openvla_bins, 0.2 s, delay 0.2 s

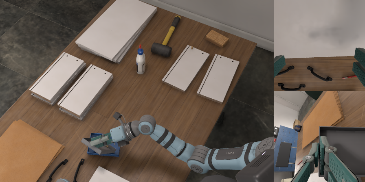R -166 207 1389, -88 34 32, 37 8 93, 1. L -220 437 1237, 3 58 81, -51 71 -49, 120. Camera 1413, -3 -58 -81

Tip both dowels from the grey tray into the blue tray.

128 128 128 126 128 128 1 128 128 128 128 128 128 255
